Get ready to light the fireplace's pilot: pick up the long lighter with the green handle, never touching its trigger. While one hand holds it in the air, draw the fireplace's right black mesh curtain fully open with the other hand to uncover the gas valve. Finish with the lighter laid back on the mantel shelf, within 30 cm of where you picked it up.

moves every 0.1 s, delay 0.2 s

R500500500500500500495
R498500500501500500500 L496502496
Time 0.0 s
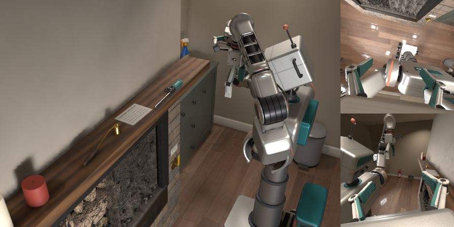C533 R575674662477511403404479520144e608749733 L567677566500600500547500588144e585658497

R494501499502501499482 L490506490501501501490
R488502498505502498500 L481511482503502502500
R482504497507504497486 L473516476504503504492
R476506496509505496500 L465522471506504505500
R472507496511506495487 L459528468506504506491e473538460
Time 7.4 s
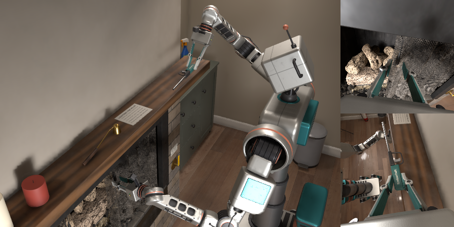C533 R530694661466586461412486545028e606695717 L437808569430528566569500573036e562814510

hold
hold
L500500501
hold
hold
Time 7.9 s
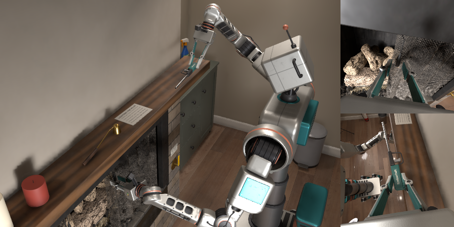C533 R532693661467586461412486545028e607694718 L435809571430528566568500573036e560814512

R500500500 L500500500500500501464
hold
hold
hold
L499500499500499500500
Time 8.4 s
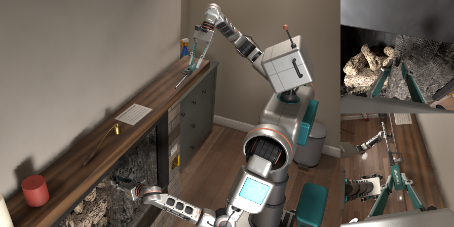C533 R532693661467586461412486545028e607694718 L435809572430528566569500573014e560814512

hold
L500500500
L503500505
L506500512
L512500522
L516500530
L521500539
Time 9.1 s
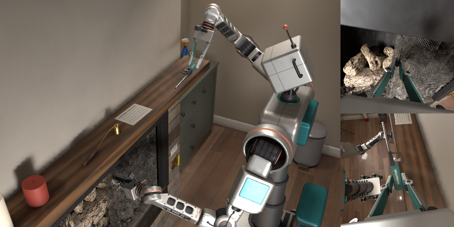C533 R532693661467586461412486545028e607694718 L436809573429528565568500573014e562815514

L524500546
L527500551
L528500554
L529500555501501500500e516512532
L529500555e516510532
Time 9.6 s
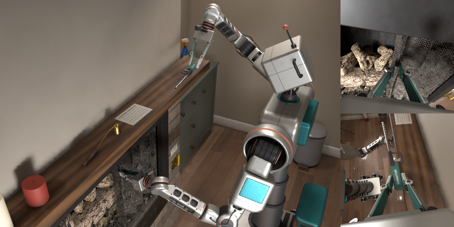C533 R532693661467586461412486545028e607694718 L444809588429528565567501574014e566819521

L529500556501502500500e515509532
L529500556501503500500e514507532
L529500556501506500500e510505527
L529500556501509500500e504502520
L528500555500512500500
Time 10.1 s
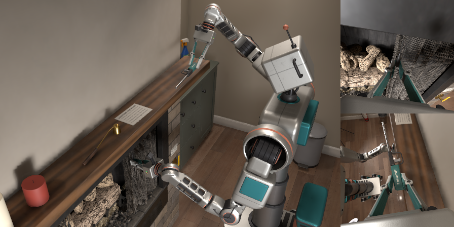C533 R532693661467586461412486545028e607694718 L456809612429528565568500574014e574824538

L527500553500514500500
L525500548500514500500
L521500541500513500500
L516500532500510500500
L511500524500508500500
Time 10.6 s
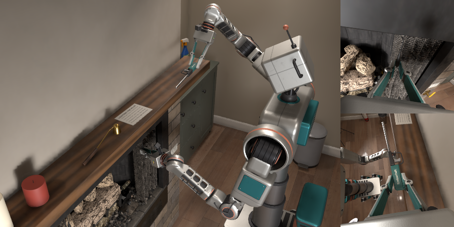C533 R532693661467586461412486545028e607694718 L468809633440528575578500562014e573824543

L507500515
hold
L501500503500502500500
Le495498495
L499500501
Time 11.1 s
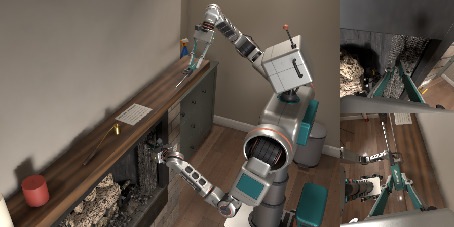C533 R532693661467586461412486545028e607694718 L471809640446528580583500556014e571823545

hold
hold
L500500502
L501500504
L502500506
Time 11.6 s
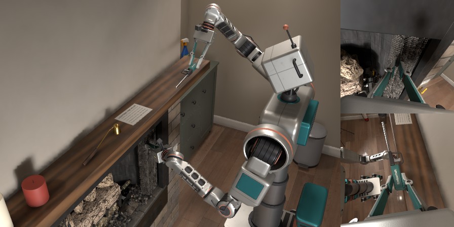C533 R532693661467586461412486545028e607694718 L472809641447528580583500555013e570823544

L503500508
L503500508
L503500508
L503500508
L503500509
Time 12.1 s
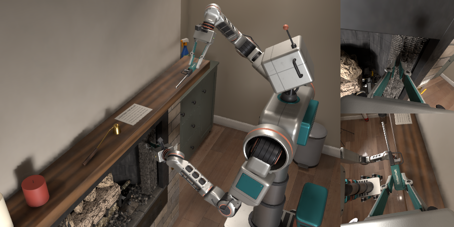C533 R532693661467586461412486545028e607694718 L473809643447528580583500555013e571823545

L500500501500500500500
hold
hold
hold
hold
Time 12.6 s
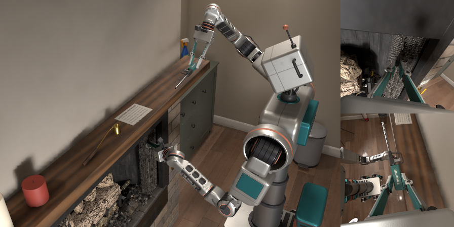C533 R532693661467586461412486545028e607694718 L473809643447528580583500556013e571823546

hold
R494504500 L499500501500501500522
R487509500500501500500 L500500500
R478518499500502500500 L502499497
R471525499500503501500 L505498491
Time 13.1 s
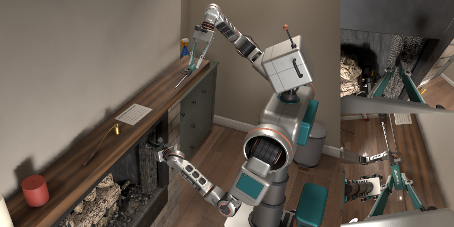C533 R531693661467586461412486545028e607694718 L473809643447528580583500555015e571823546

R470532499500503501500 L510495484
R472535499500503501500 L514492478
R478533499 L519490471
R485527499 L523488466e516505469
R491520499 L523488465e516504467
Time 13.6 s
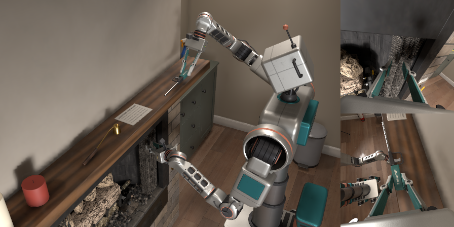C533 R520706661465586463414486548028e601702716 L477807636447528580584500555036e574824540

R496514500 L522488468e515502470
R498508500 L517491475e512501476
L513493481
hold
hold
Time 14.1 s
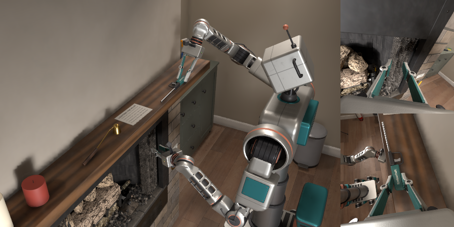C533 R517711661465586463414485548028e600706717 L484802625447528580583500555036e579825531

hold
hold
R499501500500500500516
hold
hold
L500500499
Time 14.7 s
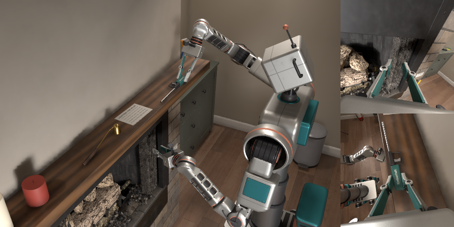C533 R517712661465586463414486548030e600706717 L486802623447528580584500555036e580825528

R501499501
R503496502
R505491504 L500500500
R508486506
R512481508
